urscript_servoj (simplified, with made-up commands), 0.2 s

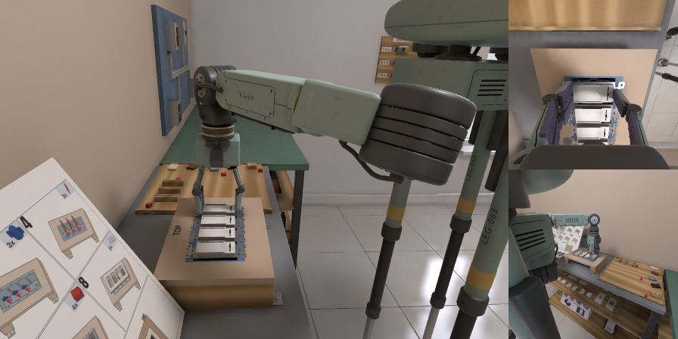R joints -56 106 79 121 71 91 -146, 622 -54 86, 0 0 -100, -98 18 0, 66. Torso joints 589. Base. Camera 700 553 405, -23 -90 -37, -97 23 2
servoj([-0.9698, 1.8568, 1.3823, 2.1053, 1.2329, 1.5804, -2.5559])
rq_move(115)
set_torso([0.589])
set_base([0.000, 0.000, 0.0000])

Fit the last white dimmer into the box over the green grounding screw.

servoj([-0.9698, 1.8560, 1.3837, 2.1062, 1.2341, 1.5794, -2.5564])
rq_move(93)
